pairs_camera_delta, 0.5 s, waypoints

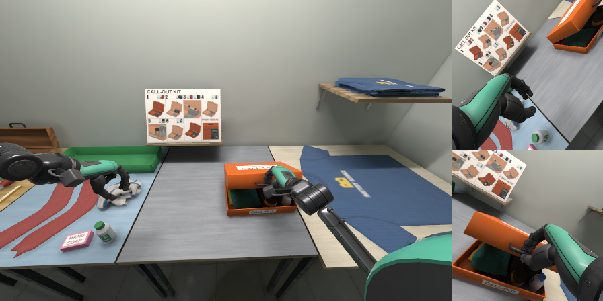R 161 127 579, -19 52 84, 1 -85 53, 5, tips 14 35 125, 23 54 125, 6 56 125, -10 42 56, -22 42 51. L -328 123 455, -1 81 58, -33 55 -77, 22, tips 15 -28 124, 23 -65 126, 6 -66 126, -10 -40 66, -21 -39 59. Base. Head -16 33. Camera 1424, 1 -82 -57

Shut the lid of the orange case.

R: position x=+2 y=+93 z=+21 rotation rx=+9.9 ry=+0.9 rz=+1.3 grip=-5 thumb thumb_x=+3 thumb_y=+14 thumb_z=-5 index index_x=+0 index_y=-3 index_z=-1 middle middle_x=+0 middle_y=-3 middle_z=-1 ring ring_x=+0 ring_y=+0 ring_z=+0 little little_x=+0 little_y=+0 little_z=+0 | L: position x=+0 y=+0 z=+0 grip=+1 thumb thumb_x=+0 thumb_y=+1 thumb_z=+0 index index_x=+0 index_y=+0 index_z=+0 middle middle_x=+0 middle_y=-1 middle_z=+0 ring ring_x=+0 ring_y=+0 ring_z=+0 little little_x=+0 little_y=+0 little_z=+0 | base forward=+0 left=+0 turn_left=+0.0 | head pan=+0.1 tilt=+0.0
